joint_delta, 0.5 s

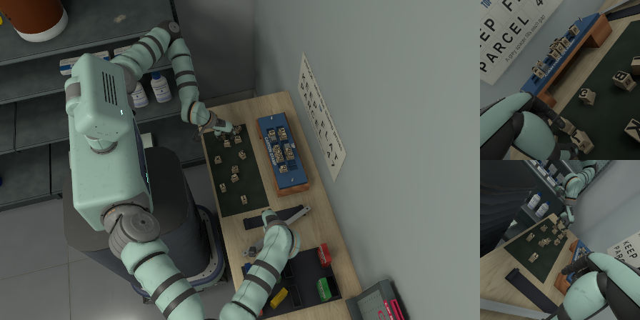R joints 57 84 -60 116 133 -62 -35, 398 -234 178, 0 0 -100, 9 100 0, 60, tips 13 -11 103, 13 88 104, 5 36 63. L joints 58 65 -90 137 38 -85 120, 355 174 54, 1 0 -100, -99 14 0, 15, tips 13 -20 104, 13 -59 105, 5 -36 62. Torso joints 282. Base. Camera 276 -570 1321, 7 45 -89, 97 -24 -4

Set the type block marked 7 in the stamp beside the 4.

R500500500500500500500501t500500500i501501500m500500500 L484485494475473517492501t500500500i500501500m500500500 B500500500
